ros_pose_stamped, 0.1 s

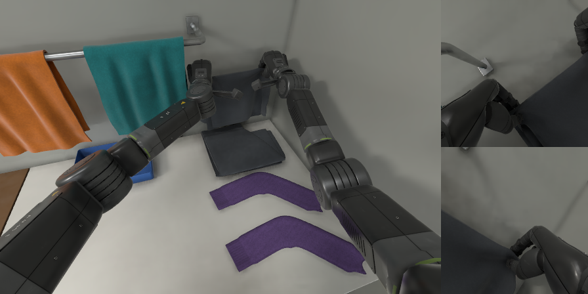R 812 -245 1097, 76 6 -65, 64 5 76, 2, tips 16 35 124, 22 53 126, 7 53 128, -13 48 122, -27 49 110. L 764 -28 1098, 77 -2 -64, -64 1 -77, 3, tips 16 -33 124, 21 -52 126, 3 -50 126, -12 -48 122, -28 -88 110. Base. Head -6 45. Camera 80 -10 1447, 70 -7 -71, -10 -99 0
right_pose: {position: {x: 0.8119, y: -0.2453, z: 1.0972}, orientation: {x: 0.616, y: 0.665, z: 0.309, w: 0.287}}
right_gripper: {position: 0.0022}
right_thumb: {thumb_x: 0.0159, thumb_y: 0.0355, thumb_z: 0.1240}
right_index: {index_x: 0.0224, index_y: 0.0527, index_z: 0.1263}
right_middle: {middle_x: 0.0072, middle_y: 0.0525, middle_z: 0.1275}
right_ring: {ring_x: -0.0128, ring_y: 0.0475, ring_z: 0.1221}
right_little: {little_x: -0.0272, little_y: 0.0491, little_z: 0.1095}
left_pose: {position: {x: 0.7637, y: -0.0278, z: 1.0983}, orientation: {x: -0.633, y: 0.648, z: -0.304, w: 0.297}}
left_gripper: {position: 0.0031}
left_thumb: {thumb_x: 0.0158, thumb_y: -0.0328, thumb_z: 0.1242}
left_index: {index_x: 0.0214, index_y: -0.0516, index_z: 0.1261}
left_middle: {middle_x: 0.0030, middle_y: -0.0501, middle_z: 0.1260}
left_ring: {ring_x: -0.0124, ring_y: -0.0479, ring_z: 0.1218}
left_little: {little_x: -0.0275, little_y: -0.0876, little_z: 0.1097}
base: {forward: 0.0000, left: 0.0000, turn_left: 0.000}
head: {pan: -0.103, tilt: 0.784}

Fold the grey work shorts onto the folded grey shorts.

right_pose: {position: {x: 0.8123, y: -0.2470, z: 1.0975}, orientation: {x: 0.617, y: 0.664, z: 0.309, w: 0.287}}
right_gripper: {position: 0.0000}
right_thumb: {thumb_x: 0.0193, thumb_y: 0.0698, thumb_z: 0.1071}
right_index: {index_x: 0.0186, index_y: 0.0303, index_z: 0.1155}
right_middle: {middle_x: 0.0050, middle_y: 0.0386, middle_z: 0.1197}
right_ring: {ring_x: -0.0128, ring_y: 0.0482, ring_z: 0.1219}
right_little: {little_x: -0.0271, little_y: 0.0491, little_z: 0.1095}
left_pose: {position: {x: 0.7646, y: -0.0249, z: 1.0978}, orientation: {x: -0.633, y: 0.647, z: -0.303, w: 0.297}}
left_gripper: {position: 0.0000}
left_thumb: {thumb_x: 0.0194, thumb_y: -0.0678, thumb_z: 0.1077}
left_index: {index_x: 0.0185, index_y: -0.0277, index_z: 0.1145}
left_middle: {middle_x: 0.0049, middle_y: -0.0392, middle_z: 0.1200}
left_ring: {ring_x: -0.0122, ring_y: -0.0476, ring_z: 0.1217}
left_little: {little_x: -0.0271, little_y: -0.0888, little_z: 0.1097}
